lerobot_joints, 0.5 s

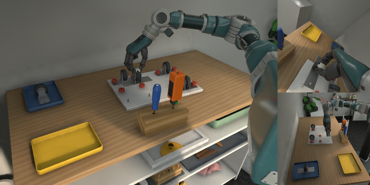R joints 106 76 -99 100 110 -63 -27, 516 -304 172, 0 0 -100, 68 73 0, 16, tips 15 32 124, 24 63 125, 7 63 125, -10 42 56, -22 42 51. Torso joints 609. Base. Camera 221 429 557, 30 -79 -54, -93 -37 3
{"j1.pos": 106.2, "j2.pos": 76.3, "j3.pos": -99.1, "j4.pos": 99.9, "j5.pos": 110.2, "j6.pos": -62.5, "j7.pos": -26.5, "grip.pos": 17, "thumb_x.pos": 15.4, "thumb_y.pos": 31.9, "thumb_z.pos": 123.6, "index_x.pos": 23.7, "index_y.pos": 62.7, "index_z.pos": 124.8, "middle_x.pos": 6.5, "middle_y.pos": 62.9, "middle_z.pos": 124.8, "ring_x.pos": -10.5, "ring_y.pos": 42.1, "ring_z.pos": 55.9, "little_x.pos": -22.1, "little_y.pos": 42.2, "little_z.pos": 50.8, "t1.pos": 609.3, "forward.pos": 0.0, "left.pos": 0.0, "turn_left.pos": 0.0}

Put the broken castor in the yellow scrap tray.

{"j1.pos": 106.3, "j2.pos": 76.3, "j3.pos": -99.0, "j4.pos": 99.9, "j5.pos": 110.2, "j6.pos": -62.6, "j7.pos": -26.5, "grip.pos": 1, "thumb_x.pos": 17.1, "thumb_y.pos": 48.8, "thumb_z.pos": 117.2, "index_x.pos": 22.2, "index_y.pos": 54.7, "index_z.pos": 122.5, "middle_x.pos": 6.3, "middle_y.pos": 54.3, "middle_z.pos": 121.6, "ring_x.pos": -10.7, "ring_y.pos": 42.3, "ring_z.pos": 55.8, "little_x.pos": -21.4, "little_y.pos": 41.4, "little_z.pos": 51.4, "t1.pos": 609.4, "forward.pos": 71.9, "left.pos": 92.4, "turn_left.pos": 0.5}
